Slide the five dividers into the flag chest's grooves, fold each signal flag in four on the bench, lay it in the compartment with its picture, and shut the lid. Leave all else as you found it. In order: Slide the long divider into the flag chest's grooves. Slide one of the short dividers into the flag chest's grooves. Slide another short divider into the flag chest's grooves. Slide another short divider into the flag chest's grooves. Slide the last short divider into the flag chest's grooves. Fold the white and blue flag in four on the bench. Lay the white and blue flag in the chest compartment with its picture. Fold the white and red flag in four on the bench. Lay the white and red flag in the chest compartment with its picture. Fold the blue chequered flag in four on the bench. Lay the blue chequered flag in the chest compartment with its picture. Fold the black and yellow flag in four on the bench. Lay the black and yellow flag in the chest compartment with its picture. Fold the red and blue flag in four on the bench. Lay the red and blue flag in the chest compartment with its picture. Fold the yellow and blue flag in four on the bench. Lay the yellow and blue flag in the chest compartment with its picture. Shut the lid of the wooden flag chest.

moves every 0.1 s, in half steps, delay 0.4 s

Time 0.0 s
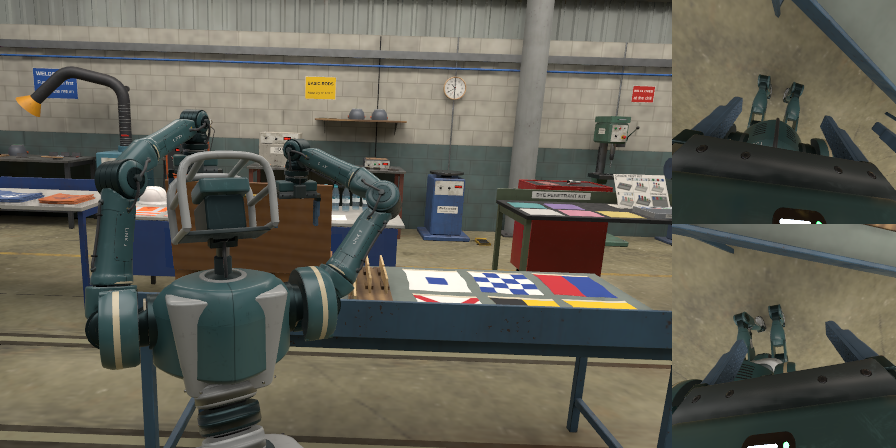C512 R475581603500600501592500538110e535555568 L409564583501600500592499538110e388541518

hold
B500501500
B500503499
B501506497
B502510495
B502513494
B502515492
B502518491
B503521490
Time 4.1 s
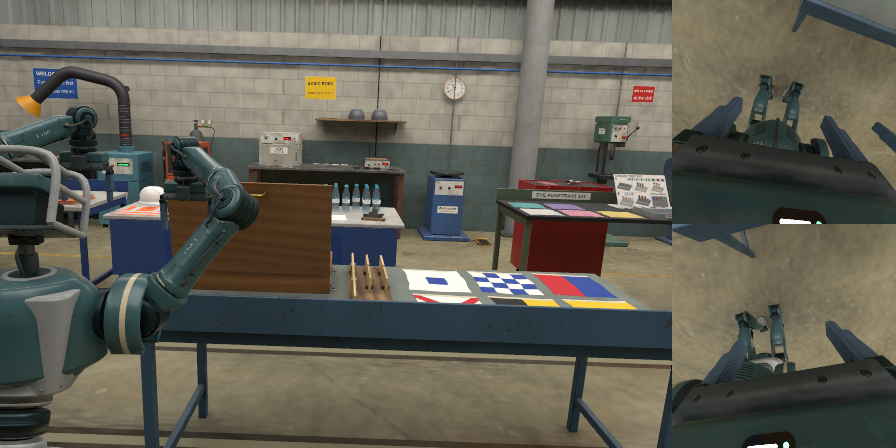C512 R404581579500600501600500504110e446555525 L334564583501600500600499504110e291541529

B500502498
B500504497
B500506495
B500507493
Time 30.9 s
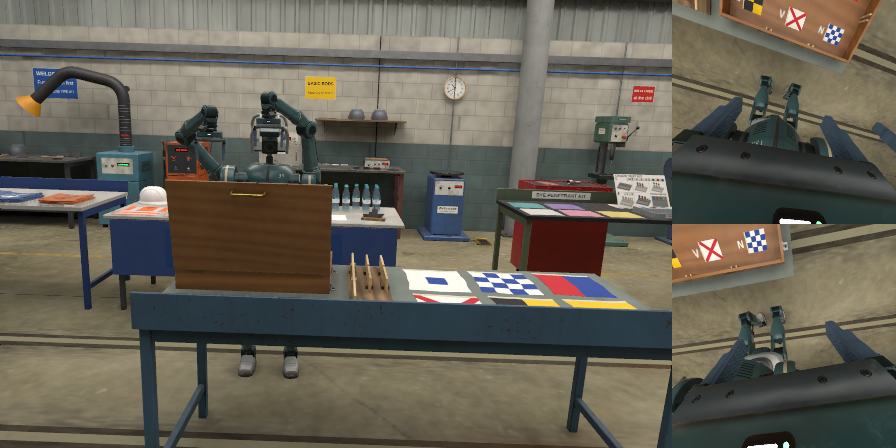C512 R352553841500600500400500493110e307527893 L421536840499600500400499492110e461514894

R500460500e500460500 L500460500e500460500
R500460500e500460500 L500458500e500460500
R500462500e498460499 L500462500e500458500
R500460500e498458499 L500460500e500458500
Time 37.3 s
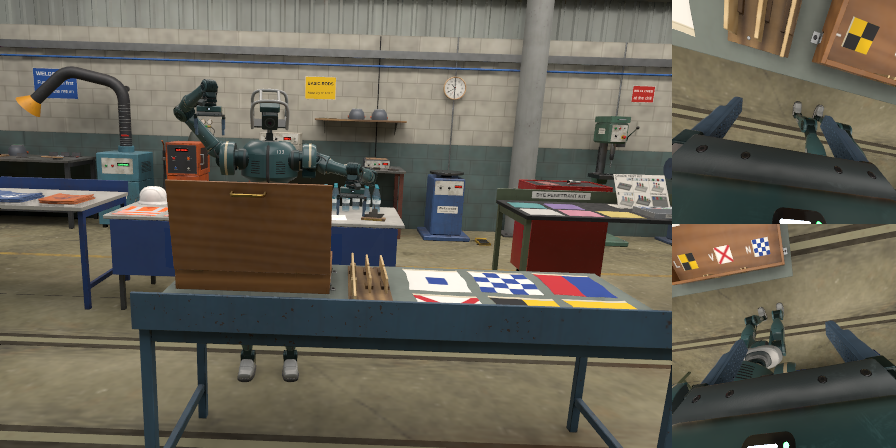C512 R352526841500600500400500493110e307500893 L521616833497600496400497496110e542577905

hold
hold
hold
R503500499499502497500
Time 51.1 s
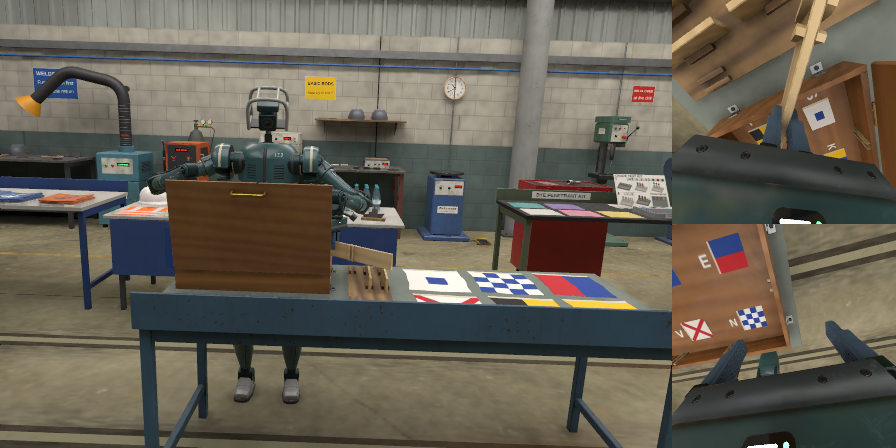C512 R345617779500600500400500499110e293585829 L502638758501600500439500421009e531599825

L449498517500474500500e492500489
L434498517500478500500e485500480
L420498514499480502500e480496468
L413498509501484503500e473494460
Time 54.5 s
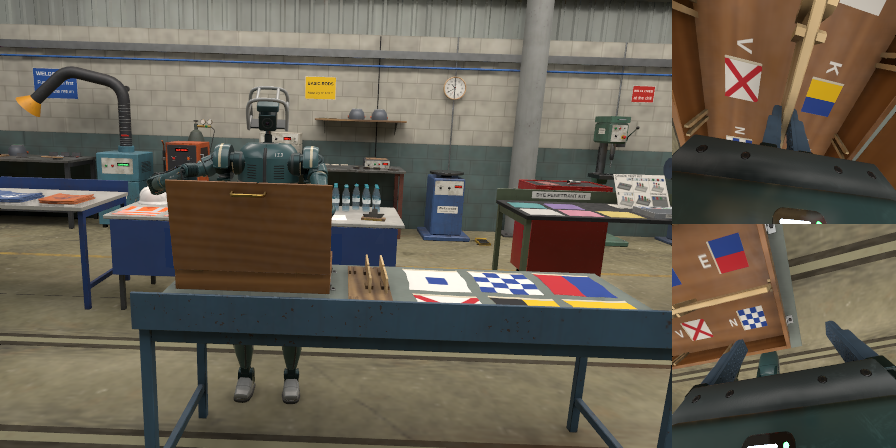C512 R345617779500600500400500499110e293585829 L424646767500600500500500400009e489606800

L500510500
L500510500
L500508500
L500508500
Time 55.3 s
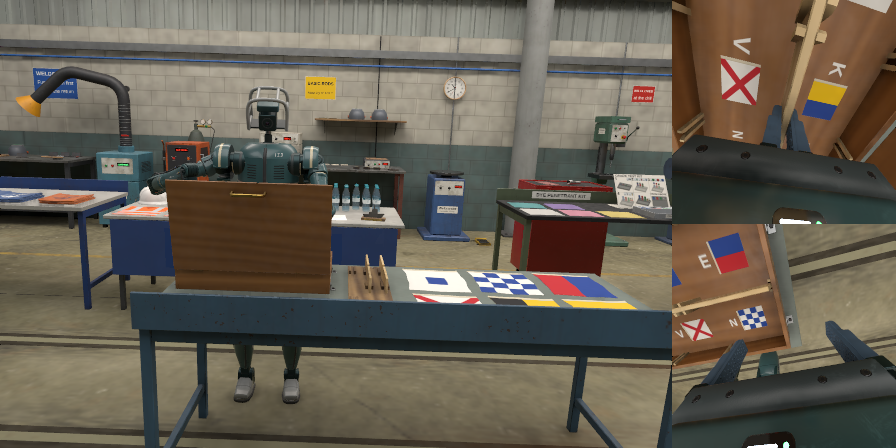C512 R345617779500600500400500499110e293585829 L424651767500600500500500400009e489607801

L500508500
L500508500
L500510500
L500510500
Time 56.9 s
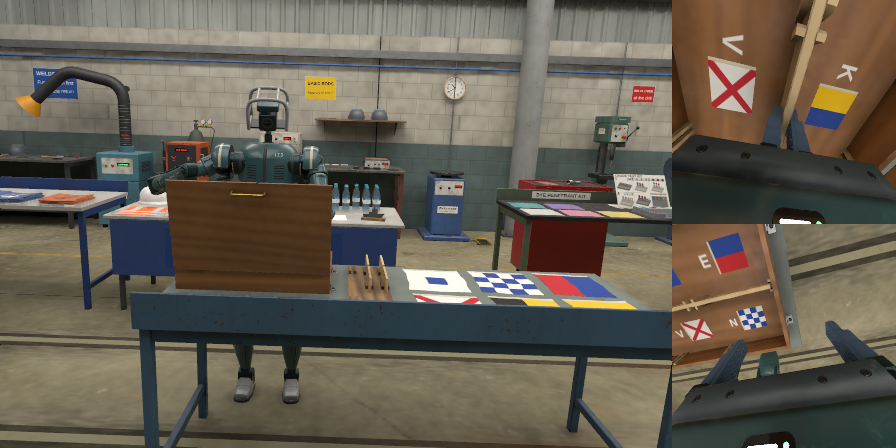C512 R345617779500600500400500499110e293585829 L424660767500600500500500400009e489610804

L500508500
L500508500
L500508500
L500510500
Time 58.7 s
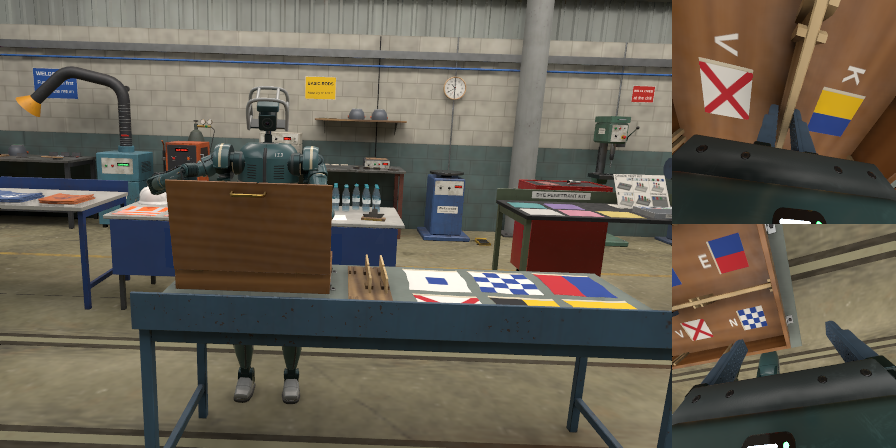C512 R345617779500600500400500499110e293585829 L424665767500600499500499400022e488611805

hold
hold
L500502500
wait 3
L500488500
L500472500
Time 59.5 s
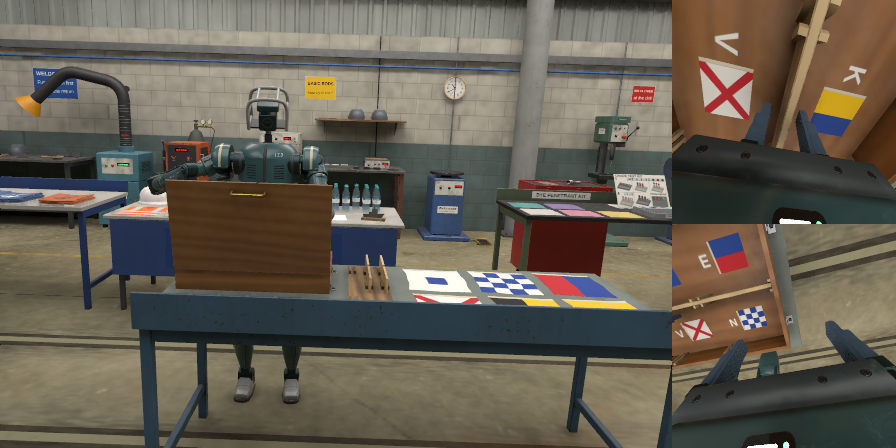C512 R345617779500600500400500499110e293585829 L424665767500600499500499400036e488612805

L501456498
L503444499502500501500
L512430499
L524428496
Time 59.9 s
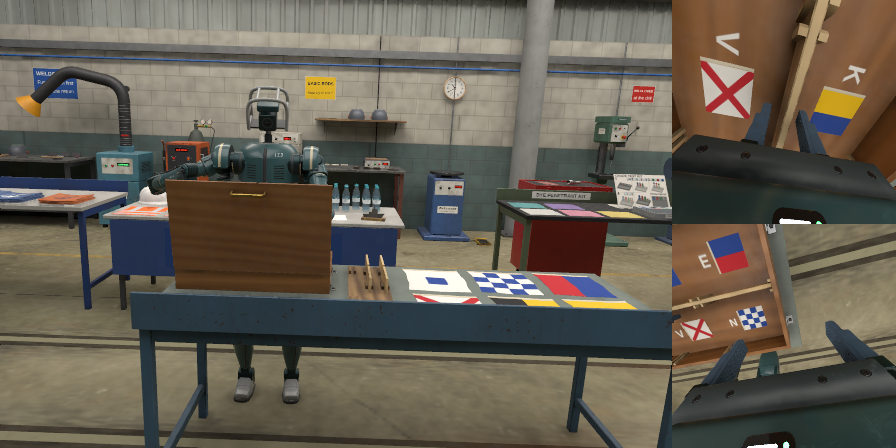C512 R345617779500600500400500499110e293585829 L424662767500600499500499400036e488611804

L541446493501512498500e535472488
L558470490501526498500
L573486487500532500500
L582490487500532500500
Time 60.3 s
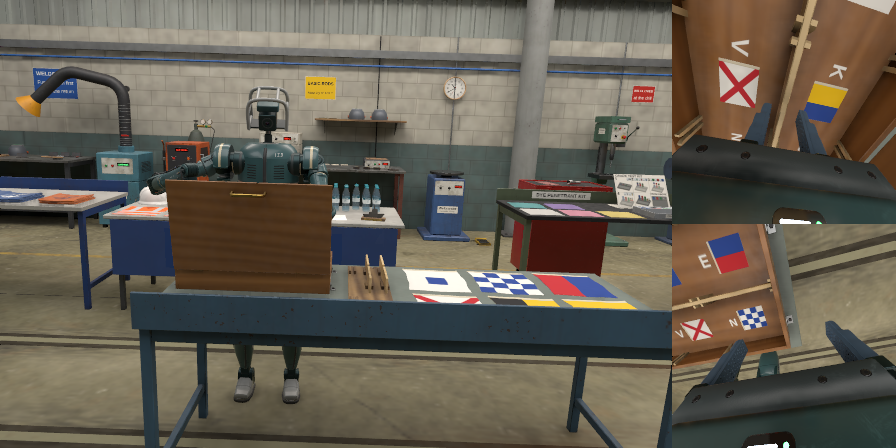C512 R345617779500600500400500499110e293585829 L426650766499600500500500400036e490608803

L588490485501530498500
L589490486501530498500
L590490484500532500500
L588490485500532500500
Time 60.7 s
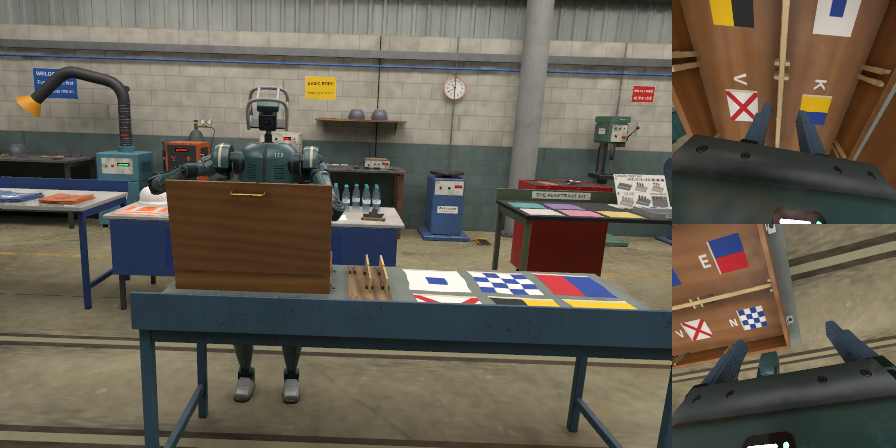C512 R345617779500600500400500499110e293585829 L442643764500600500479500402036e504602803

L588490485500532500500
L588492485500532500500e555466525
L590492484501532498500
L588494483501532498500
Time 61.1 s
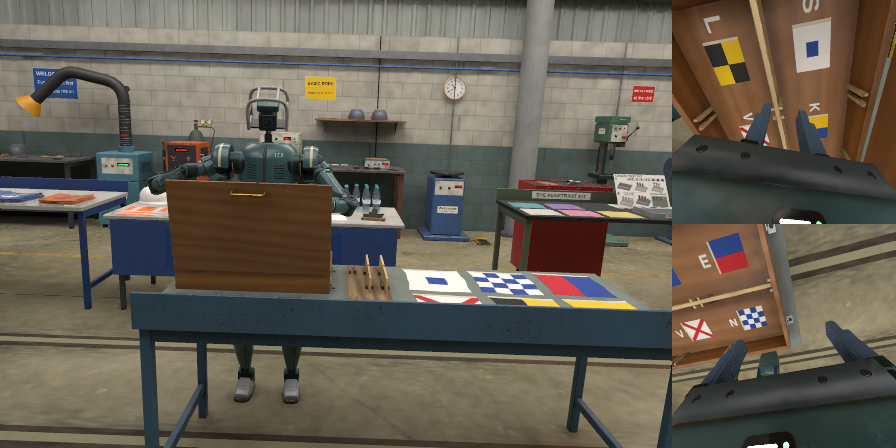C512 R345617779500600500400500499110e293585829 L459641762500600500459500409036e515599807

L585496481500532500500
L585500481500532500500
L581502480498532499500
L578504478498532499500
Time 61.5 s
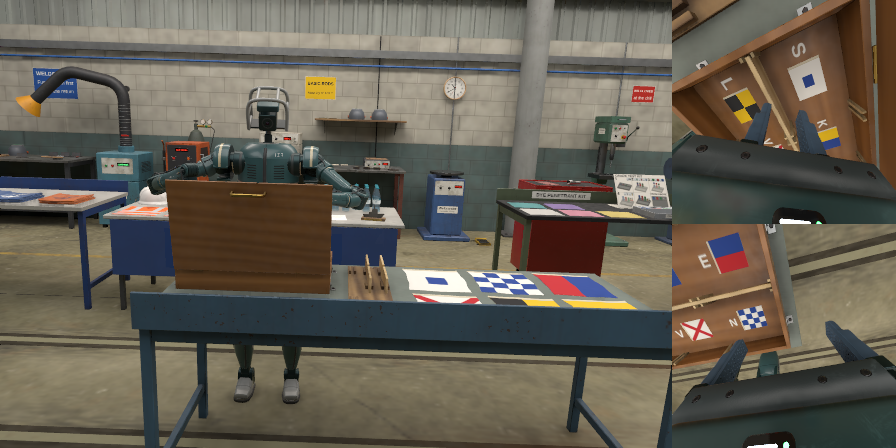C512 R345617779500600500400500499110e293585829 L478640759500600501438500421036e526592813

L578504478501534498500
L575506479501532498500
L574508476500532500500
L574510476500532500500
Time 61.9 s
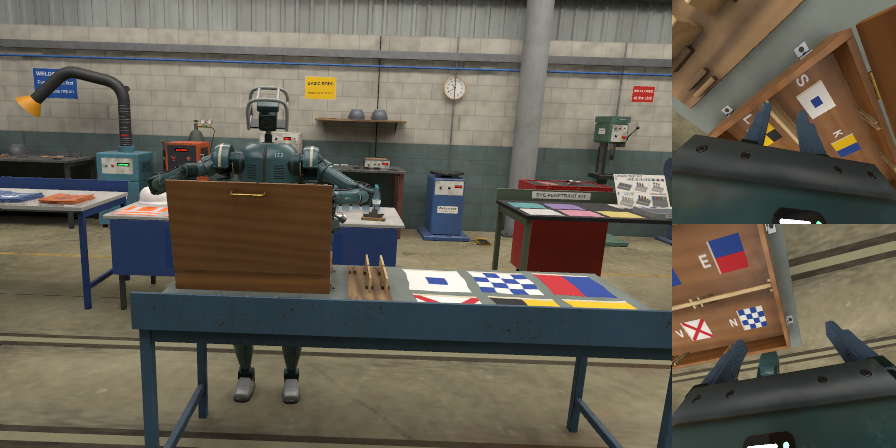C512 R345617779500600500400500499110e293585829 L498640754500600500419500441036e534587820

L573510478498532499500
L573508478498532499500
L574508476499534497500
L570510476499534497500
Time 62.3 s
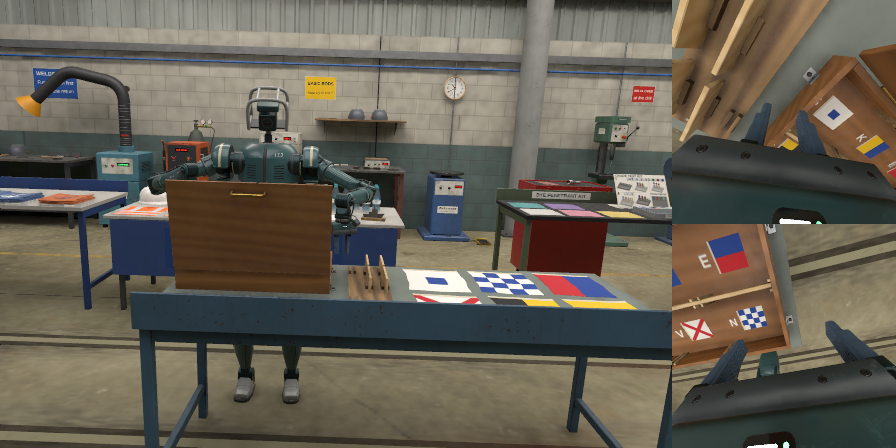C512 R345617779500600500400500499110e293585829 L513641750499600501409500459036e536585821

L561512481500532500500
L551514483500528500500
L536528486498518499500
L524542487499506497500
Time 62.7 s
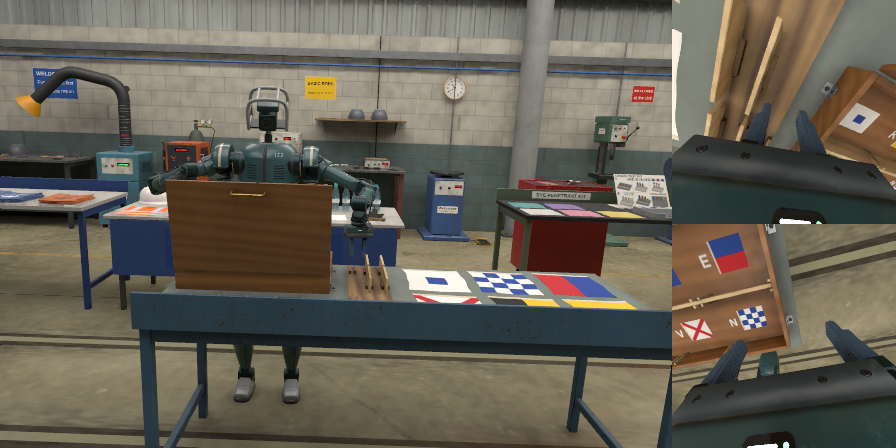C512 R345617779500600500400500499110e293585829 L529643746500600500401500483036e536584820

L512542490
L504534493
L500518496500500500500
hold
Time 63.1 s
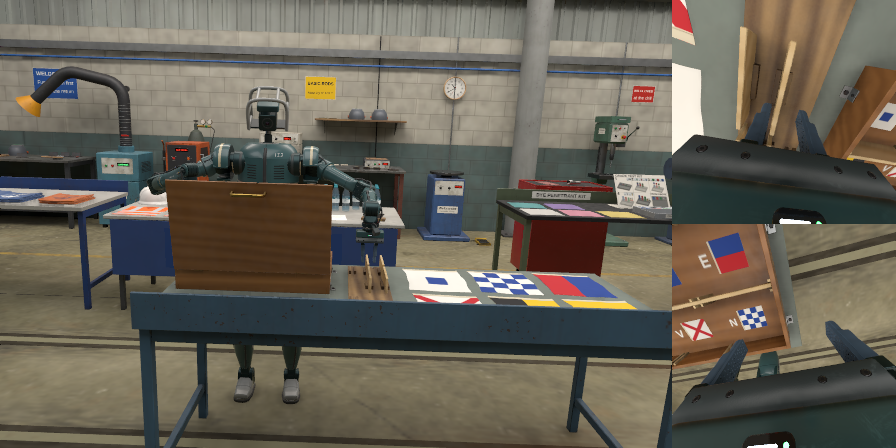C512 R345617779500600500400500499110e293585829 L539648743499600500400499500036e534584817

hold
hold
L502510501
L500524500
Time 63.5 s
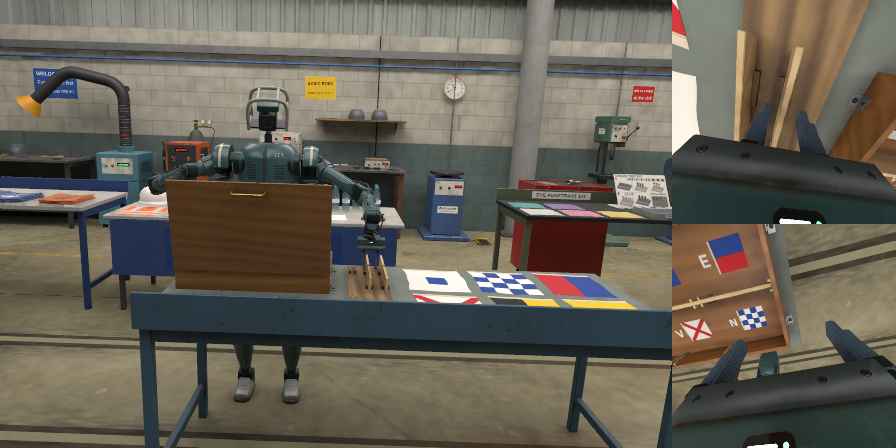C512 R345617779500600500400500499110e293585829 L540654741500600501400500500036e530586814

L498540499
L500546500e487510494
L500540500498500499500
L500528500
L500516500
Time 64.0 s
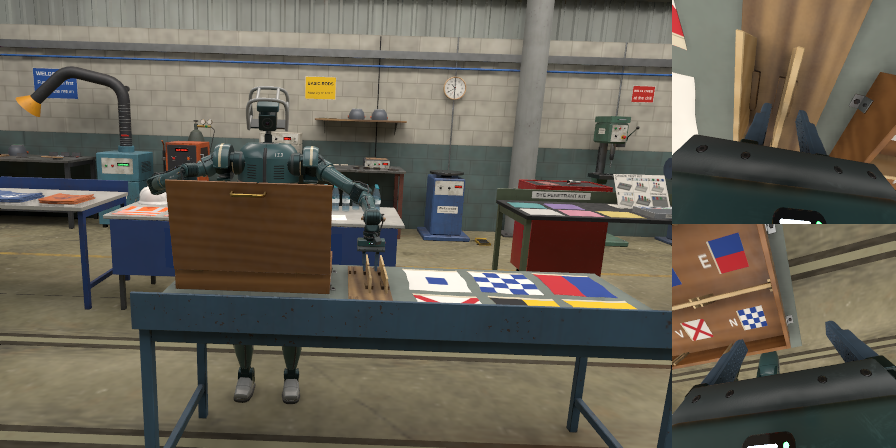C512 R345617779500600500400500499110e293585829 L540657741500600501400500500036e529588813

hold
hold
hold
L500500500500500500464
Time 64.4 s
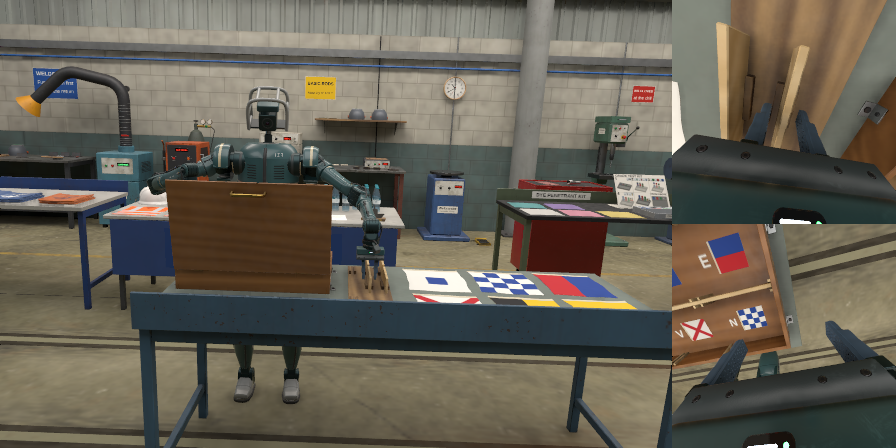C512 R345617779500600500400500499110e293585828 L540665741500600500400500500036e527590812

hold
hold
hold
hold
hold
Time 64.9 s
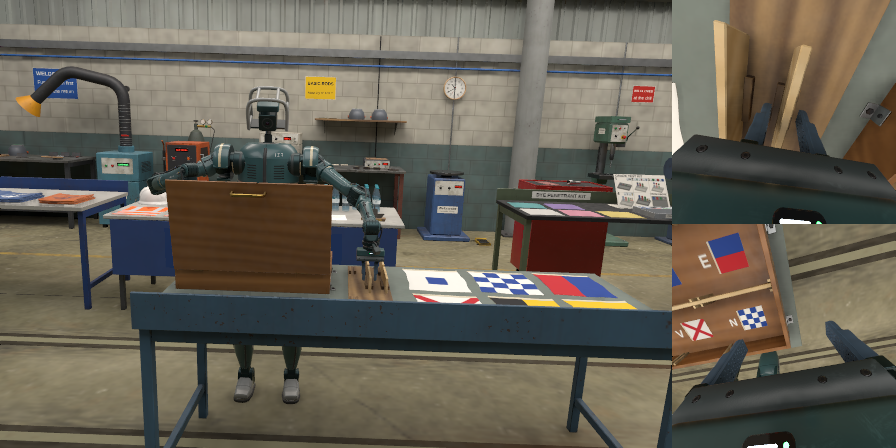C512 R345617779500600500400500499110e293585828 L540665741500600500400500500028e527590812

hold
hold
hold
hold
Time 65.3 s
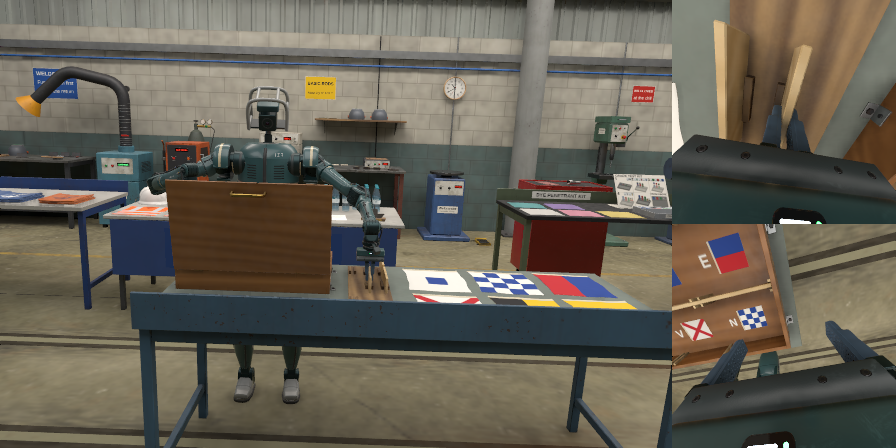C512 R345617779500600500400500499110e293585828 L540665741500600500400500500008e527590812

L500486500
L500472500
L502454501
L502442501
L500426500
L495416502
L477424511
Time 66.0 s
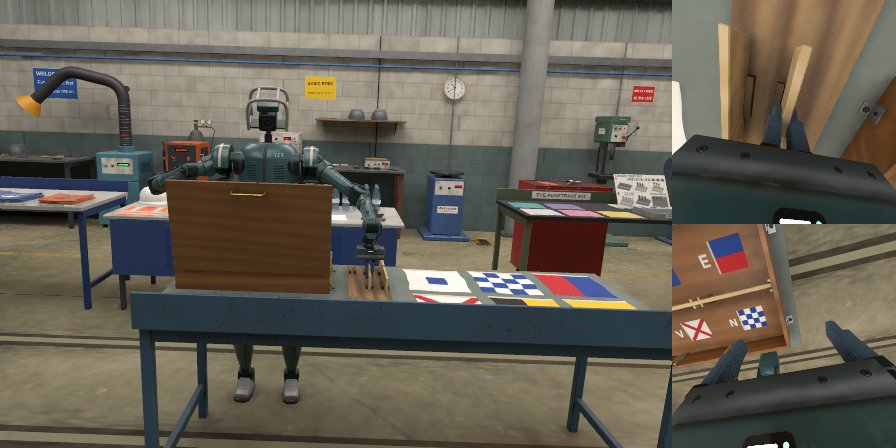C512 R345617779500600500400500499110e293585828 L540662741500600500400500500008e528589813

L454440517
L432462525
L422478529e513494515
L417486529
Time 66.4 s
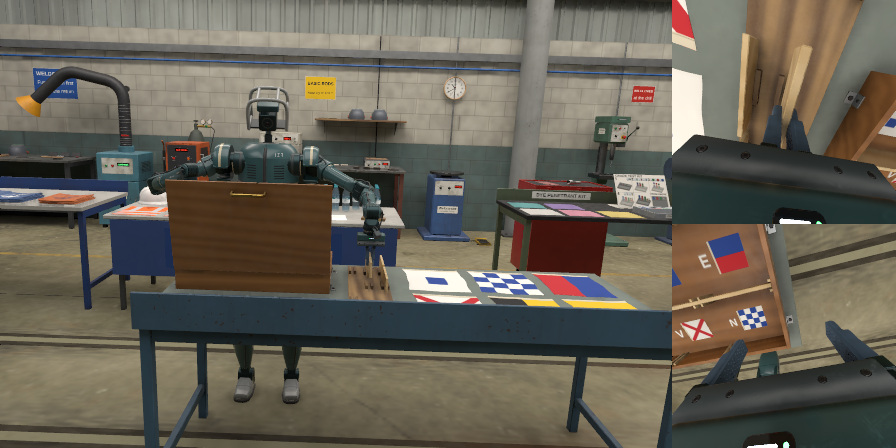C512 R345617779500600500400500499110e294585828 L539647741500600500400500500008e533583816

L413486524501500503500
L411490519
L409494513
L409498509
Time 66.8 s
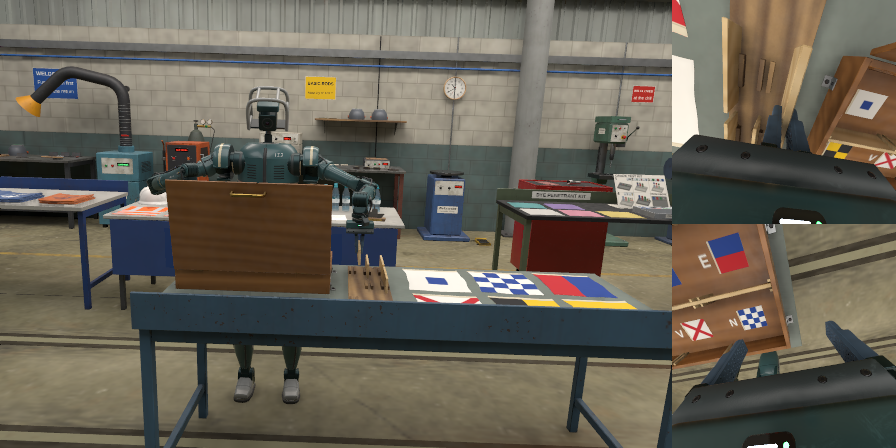C512 R345617779500600500400500499110e294585829 L524637747501600500400501500008e537581821

L410498503
L409498500
L411498501e466510465
L411500501e462508464
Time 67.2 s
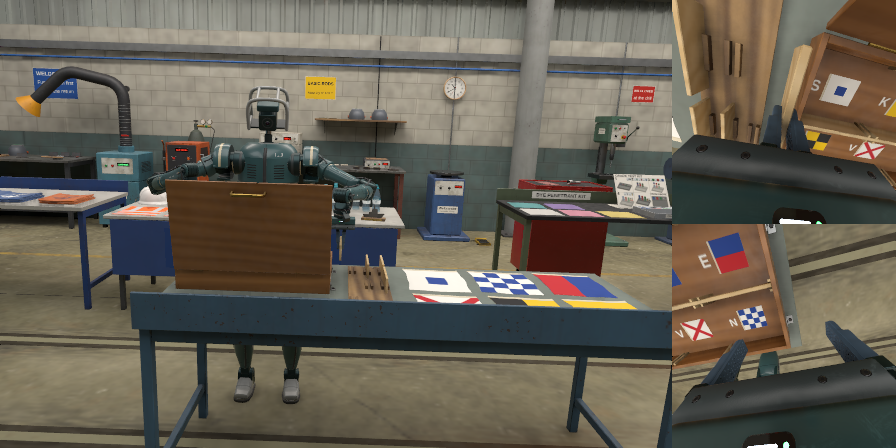C512 R345617779500600500400500499110e293585829 L507635750500600500400500500008e535583819

L411500501
L408500502
L411498501
L411498501
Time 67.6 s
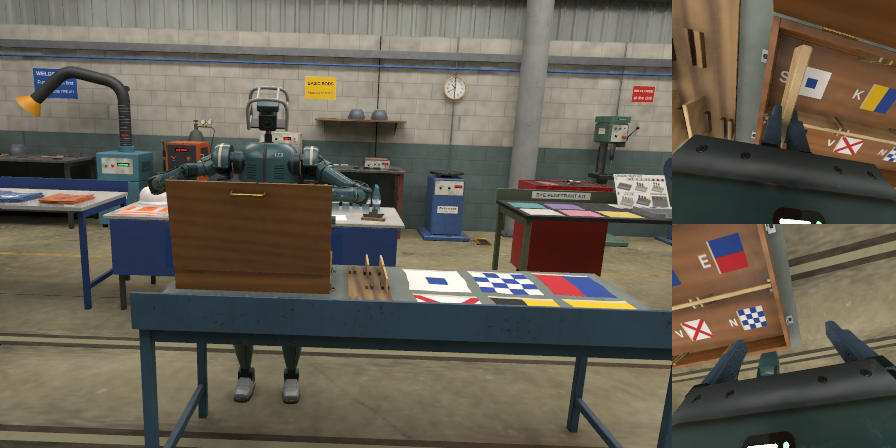C512 R345617779500600500400500499110e294586828 L485635750500600500400500500008e526586810

L411500501
L411500501
L411498501
L411498501
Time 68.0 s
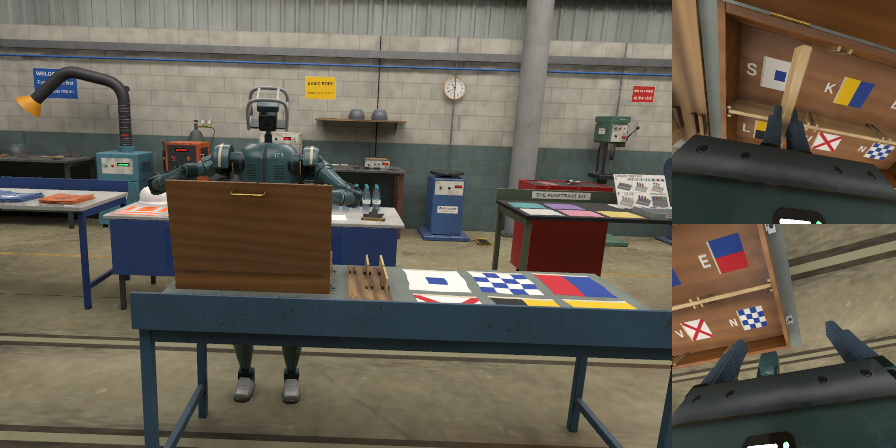C512 R345617779500600500400500499110e294585828 L467635749500600500400500500008e518589803

L408500502e431496473
L411500501
L409500500
L409500500499500502500
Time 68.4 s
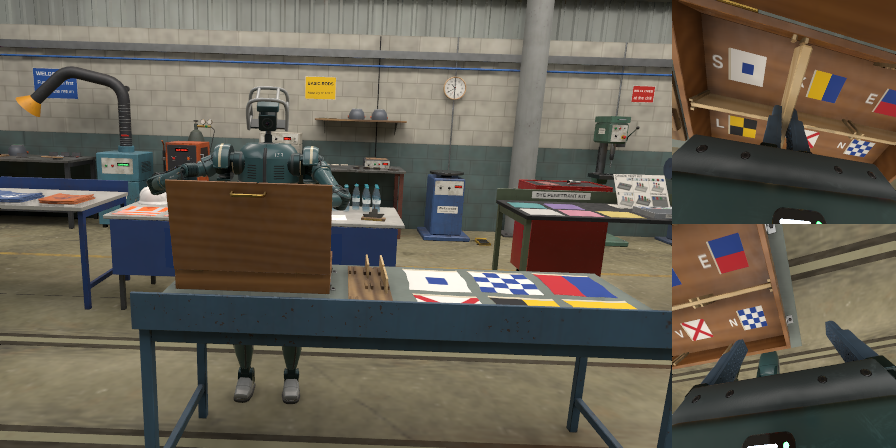C512 R345617779500600500400500499110e294585828 L448635749500600500400500500008e504591796

L411506499
L414516494
L418526491
L432530489
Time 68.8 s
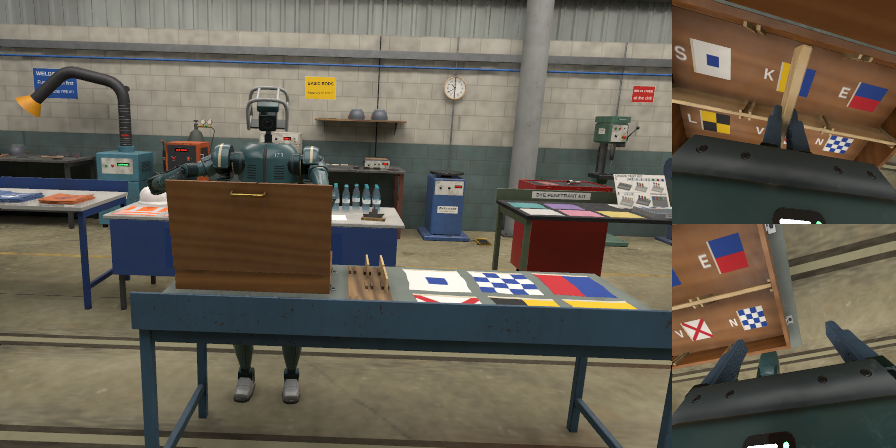C512 R345617779500600500400500499110e294585828 L425635748500600500400500500008e484590790

L446530487
L461526488
L473518491
L487508496
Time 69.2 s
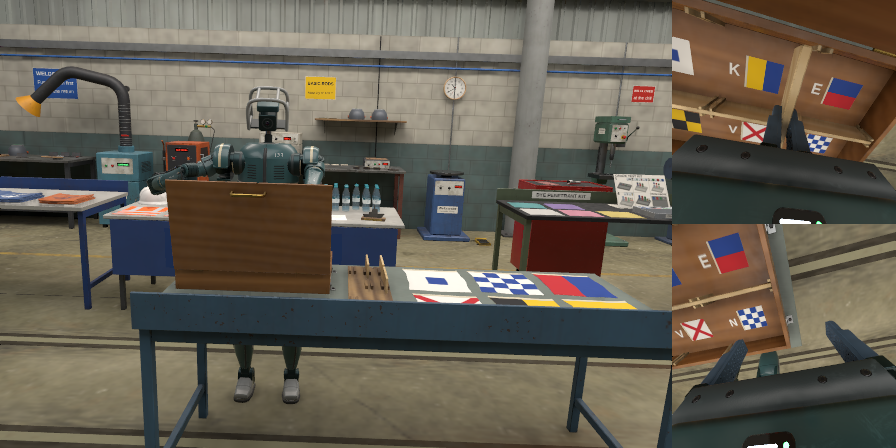C512 R345617779500600500400500499110e294585828 L409639747500600500400500500008e470589789

hold
hold
L500500500
L497504501
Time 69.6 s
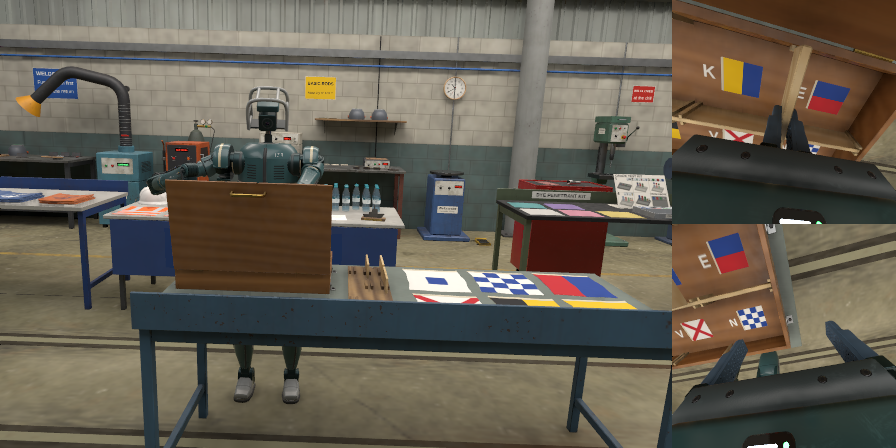C512 R345617779500600500400500499110e294585828 L399644744500600500400500500008e458589791

L496508500
L496510500
L496510500
L496510500
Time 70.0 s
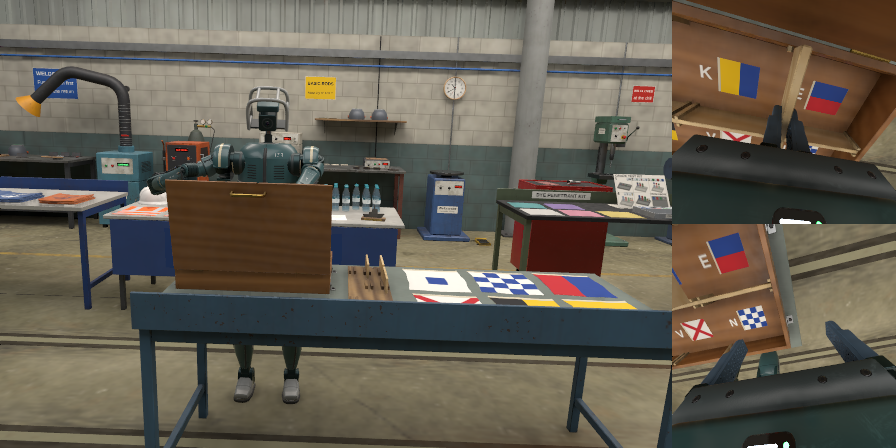C512 R345617779500600500400500499110e294585828 L399645744499600500400499500008e458589791

L496510498
L498510499
L500508500
L500508500
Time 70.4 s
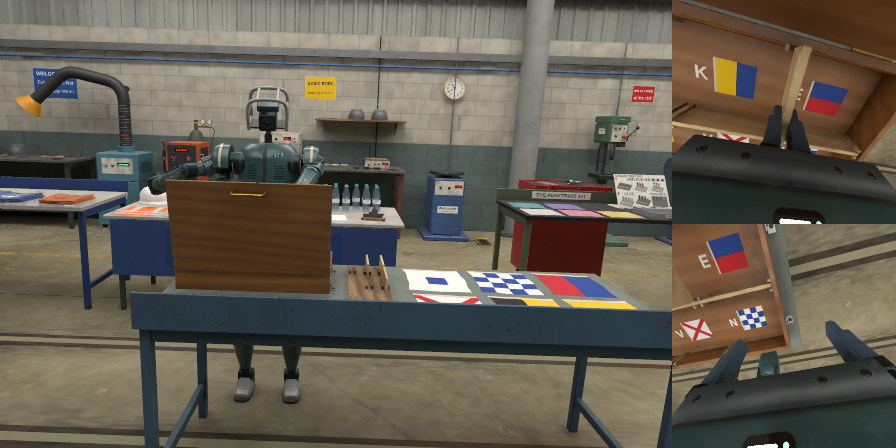C512 R345617779500600500400500499110e293585828 L398647744500600500400500500008e457589791

L499506497
L499504497
L498506499
L498510499
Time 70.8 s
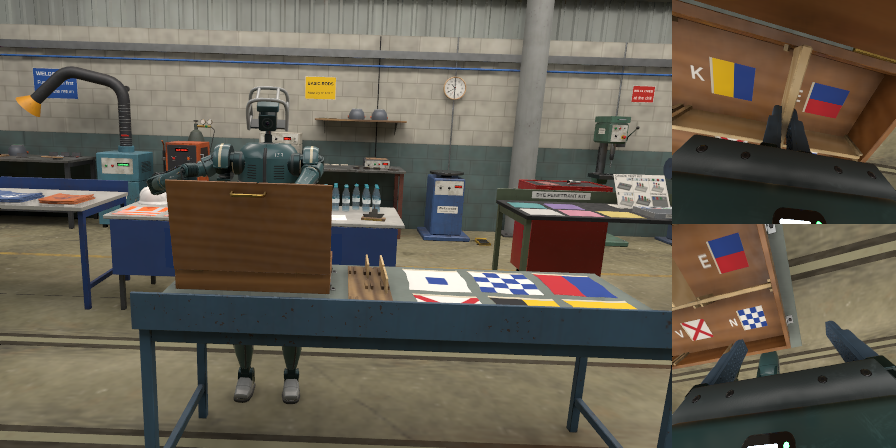C512 R345617779500600500400500499110e293585828 L398649744500600500400500500008e456590792

L500500500500500500500
hold
hold
hold
hold
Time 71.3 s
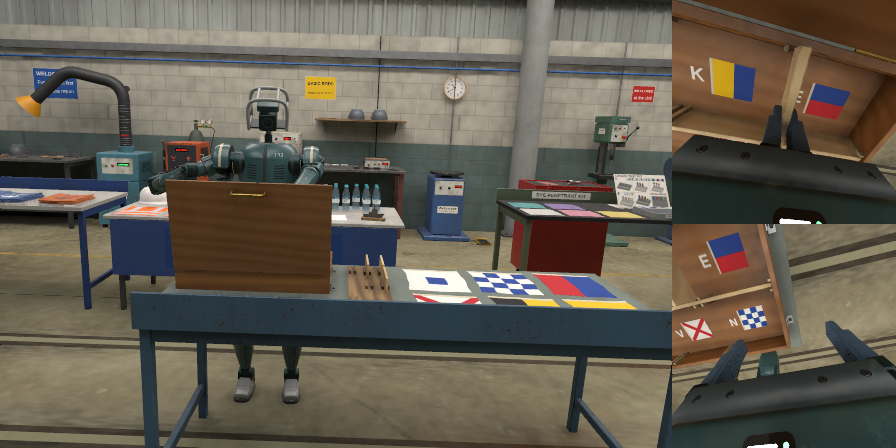C512 R345617780500600500400500499110e294585828 L398649744500600500400500500008e455590792

L498500499
hold
L501500498
L503500499
L504500500
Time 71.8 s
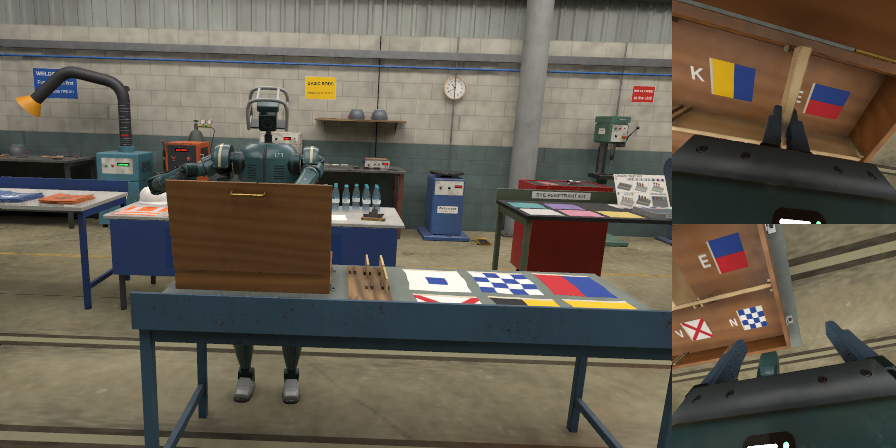C512 R345617779500600500400500499110e293585828 L398649744500600500400500500008e455590792

L504500500
L504502500
L502504501
L500508500
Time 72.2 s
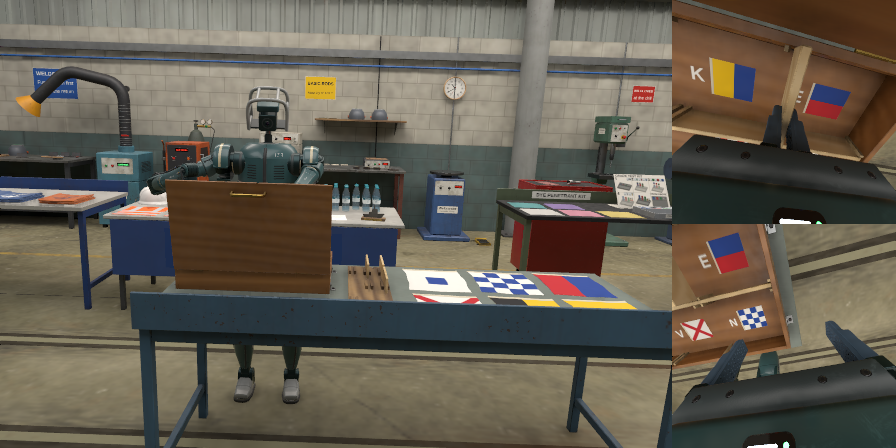C512 R345617779500600500400500499110e293585828 L398649744500600500400500500008e456590792

L500510500
L500510500
L498510499
L498510499
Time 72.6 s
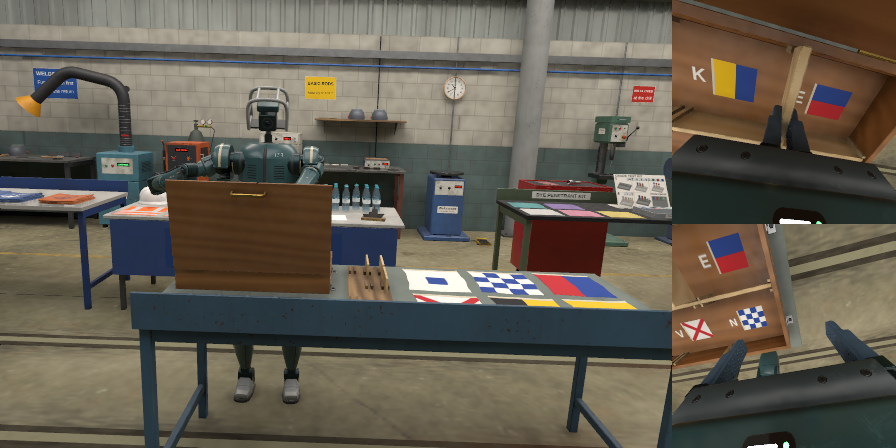C512 R345617779500600500400500499110e293585828 L399650744500600500400500500008e457590792

L500510500
L500512500
L500512500
L500512500
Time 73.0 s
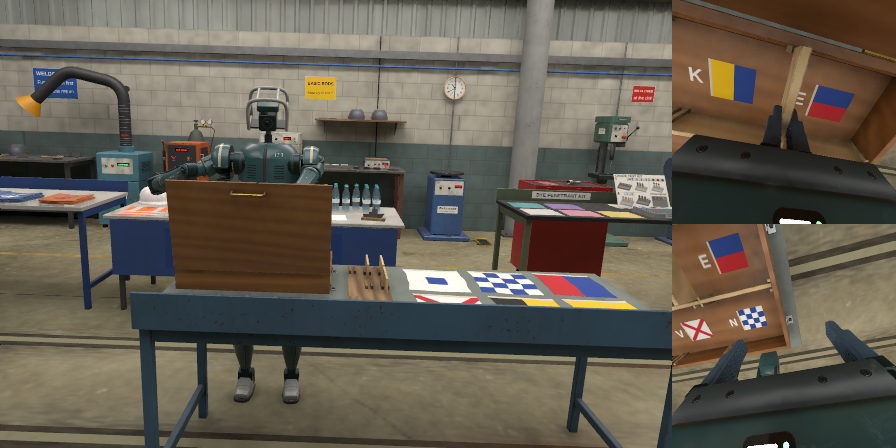C512 R345617779500600500400500499110e294585828 L399652744500600500400500500008e455591792

L500512500
L500512500
L500510500
L500510500
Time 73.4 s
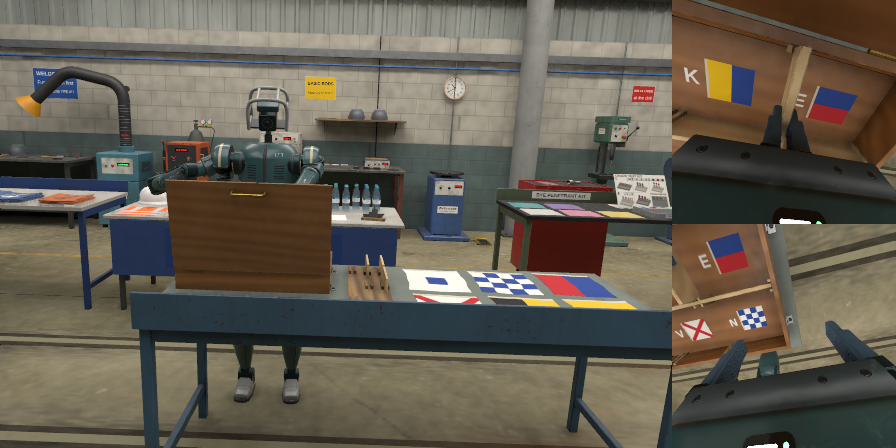C512 R345617779500600500400500499110e294585828 L399654744500600500400500500008e455592793

L500510500
L500510500
L500512500
L500512500
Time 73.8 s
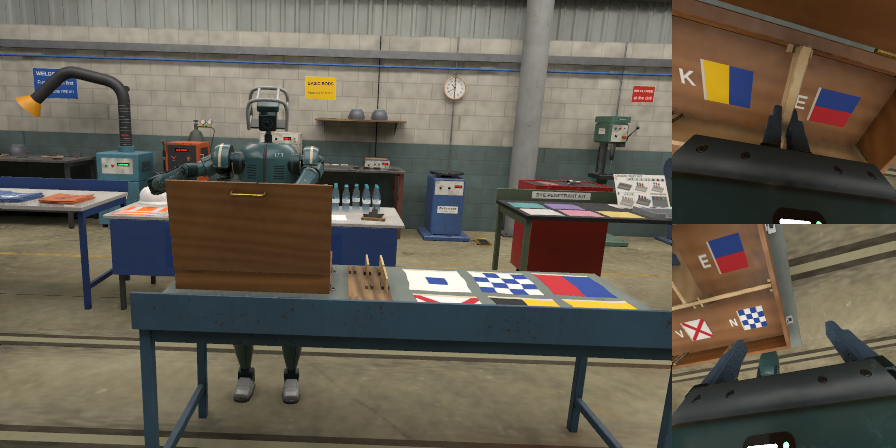C512 R345617779500600500400500499110e293585828 L399657744500600500400500500008e454593793

L498510499
L498510499
L500512500
L500512500
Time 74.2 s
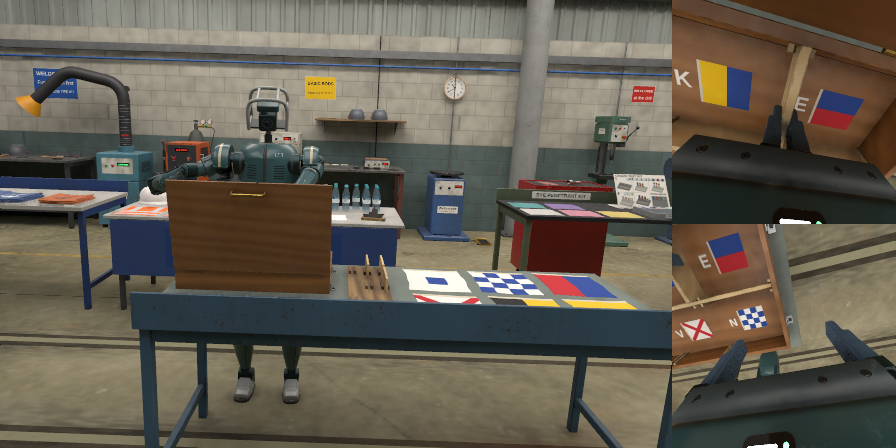C512 R345617779500600500400500499110e293585828 L399660744500600500400500500008e454593794

L500512500
L500512500
L500512500
L498510499
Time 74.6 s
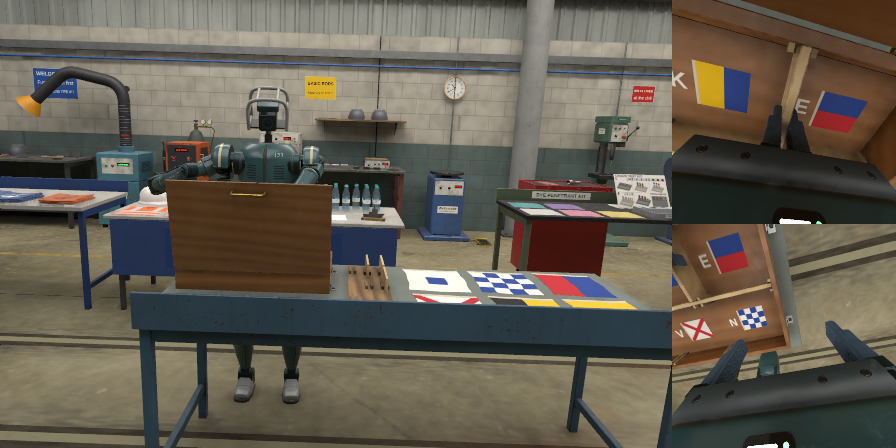C512 R345617779500600500400500499110e294585828 L399662744500600500400500500008e453594795

L500508500
L500500500
hold
hold
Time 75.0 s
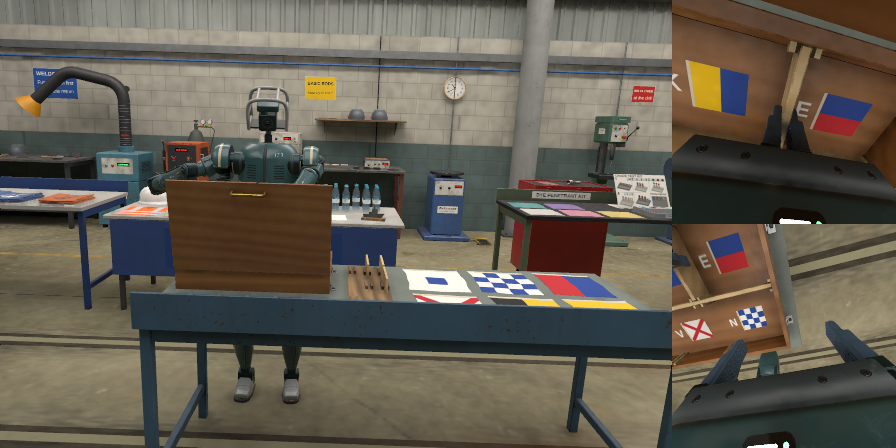C512 R345617779500600500400500499110e293585828 L399665744500600500400500500008e451595795

hold
hold
hold
L500500500500500500528
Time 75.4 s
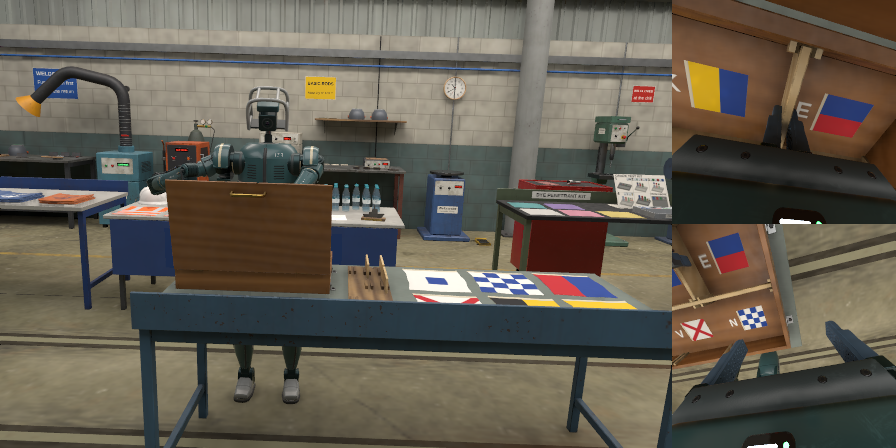C512 R345617779500600500400500499110e293585828 L399665744500600500400500500008e451595795

hold
hold
hold
hold
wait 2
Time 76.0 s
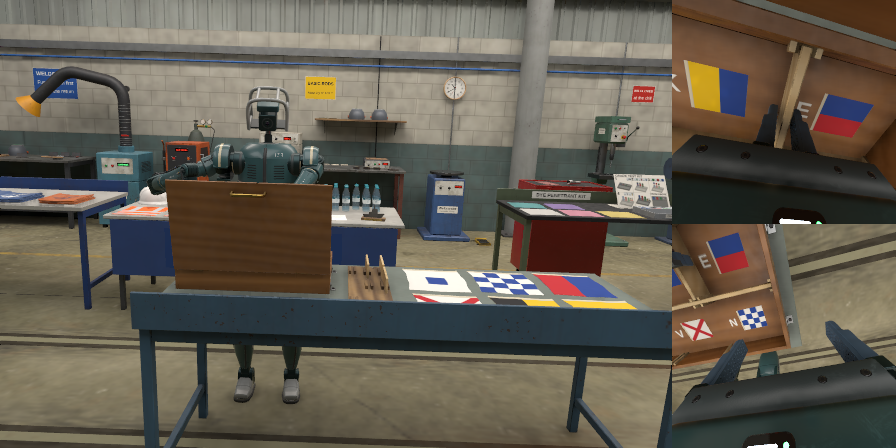C512 R345617779500600500400500499110e293585828 L399665744500600500400500500023e451595795

hold
L500486500
L500472500
L501454498
L503442499502500501500
L511430501
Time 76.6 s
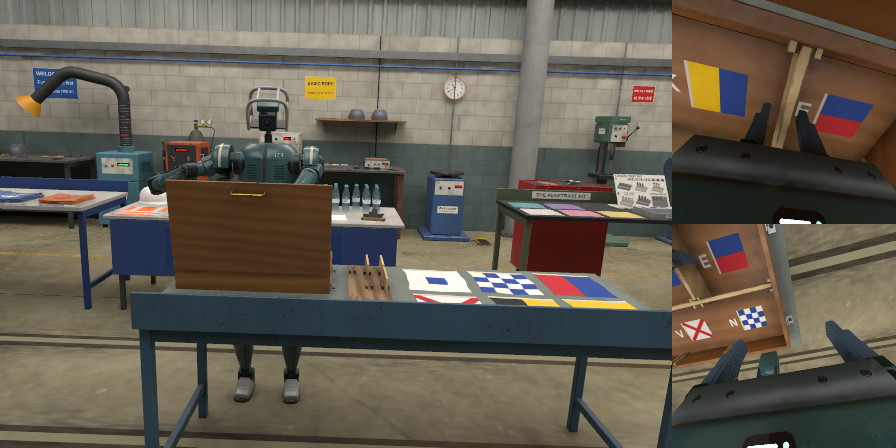C512 R345617779500600500400500499110e293585828 L399665744500600500400500500036e451595795

L524424501
L553444501
L579472503
L592492503e593510496
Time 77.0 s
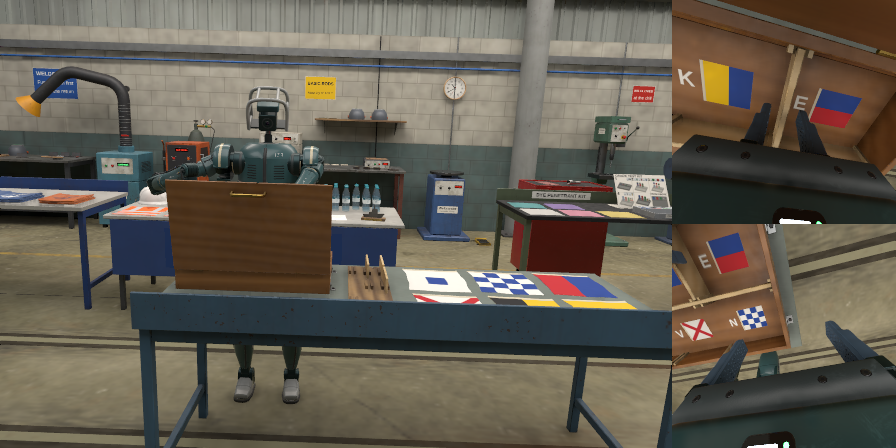C512 R345617779500600500400500499110e293585828 L399654744499600500400499500036e457592792

L595496502
L595496502
L592498503
L592496503
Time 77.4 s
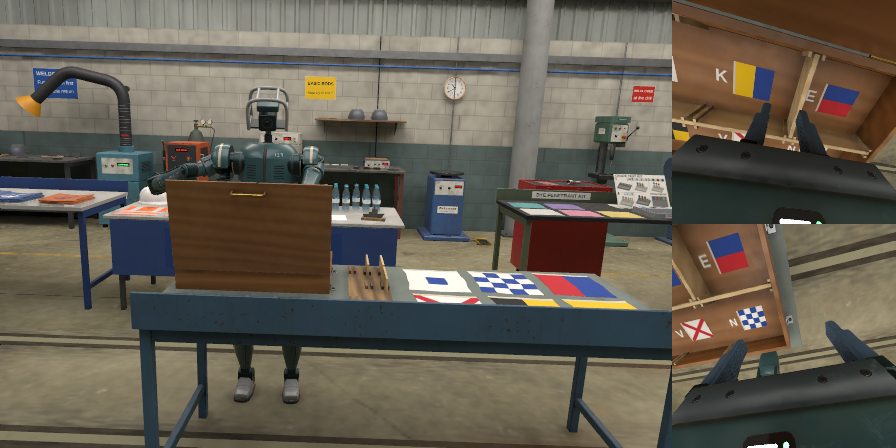C512 R345617779500600500400500499110e293585829 L409644744499600500400499500036e468592791

L596498504
L595496502
L593496501
L593498501
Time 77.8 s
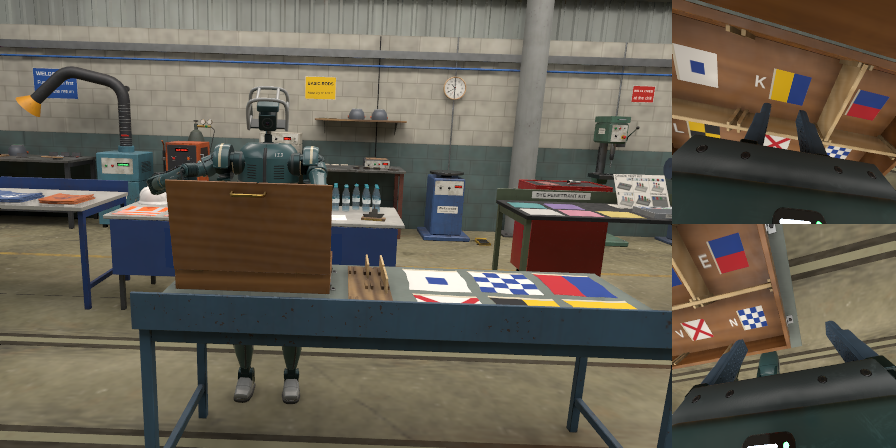C512 R345617779500600500400500499110e293585829 L430643745499600500400499500036e488594793

L593498501e567486526
L592498498
L594500495
L595502493
